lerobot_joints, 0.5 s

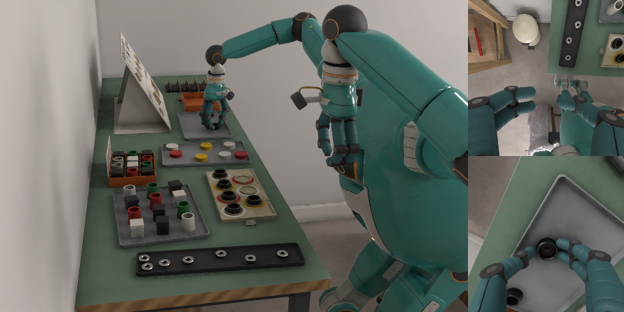R joints 76 117 -73 96 111 -69 -38, 386 -582 22, 1 0 -100, 81 58 0, 32, tips 0 -24 145, 12 24 147, -12 25 146. L joints 114 100 -42 123 -50 115 -27, 320 301 267, 0 0 -100, 0 -100 0, 29, tips 0 23 129, 12 -22 131, -12 -22 131. Torso joints 399. Base. Camera 665 1118 651, -18 -90 -40, -98 19 2
{"right_j1.pos": 75.9, "right_j2.pos": 116.7, "right_j3.pos": -72.5, "right_j4.pos": 95.9, "right_j5.pos": 110.6, "right_j6.pos": -68.9, "right_j7.pos": -37.8, "right_grip.pos": 25, "right_thumb_x.pos": 0.0, "right_thumb_y.pos": -24.1, "right_thumb_z.pos": 145.4, "right_index_x.pos": 11.5, "right_index_y.pos": 24.1, "right_index_z.pos": 146.5, "right_middle_x.pos": -11.5, "right_middle_y.pos": 25.1, "right_middle_z.pos": 146.3, "left_j1.pos": 113.5, "left_j2.pos": 99.7, "left_j3.pos": -41.7, "left_j4.pos": 122.6, "left_j5.pos": -49.9, "left_j6.pos": 115.1, "left_j7.pos": -26.7, "left_grip.pos": 23, "left_thumb_x.pos": 0.0, "left_thumb_y.pos": 23.5, "left_thumb_z.pos": 129.4, "left_index_x.pos": 11.5, "left_index_y.pos": -22.4, "left_index_z.pos": 130.7, "left_middle_x.pos": -11.5, "left_middle_y.pos": -22.4, "left_middle_z.pos": 130.7, "t1.pos": 398.9, "forward.pos": 0.0, "left.pos": 0.0, "turn_left.pos": 0.0}

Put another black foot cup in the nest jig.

{"right_j1.pos": 75.9, "right_j2.pos": 116.8, "right_j3.pos": -72.4, "right_j4.pos": 95.8, "right_j5.pos": 110.6, "right_j6.pos": -69.2, "right_j7.pos": -37.9, "right_grip.pos": 9, "right_thumb_x.pos": 0.0, "right_thumb_y.pos": -13.2, "right_thumb_z.pos": 143.0, "right_index_x.pos": 11.5, "right_index_y.pos": 16.2, "right_index_z.pos": 145.2, "right_middle_x.pos": -11.5, "right_middle_y.pos": 17.3, "right_middle_z.pos": 144.8, "left_j1.pos": 113.5, "left_j2.pos": 99.6, "left_j3.pos": -41.7, "left_j4.pos": 122.6, "left_j5.pos": -49.9, "left_j6.pos": 115.2, "left_j7.pos": -26.7, "left_grip.pos": 23, "left_thumb_x.pos": 0.0, "left_thumb_y.pos": 23.3, "left_thumb_z.pos": 129.3, "left_index_x.pos": 11.5, "left_index_y.pos": -22.7, "left_index_z.pos": 130.3, "left_middle_x.pos": -11.5, "left_middle_y.pos": -22.7, "left_middle_z.pos": 130.3, "t1.pos": 398.9, "forward.pos": 0.0, "left.pos": -0.2, "turn_left.pos": 0.0}
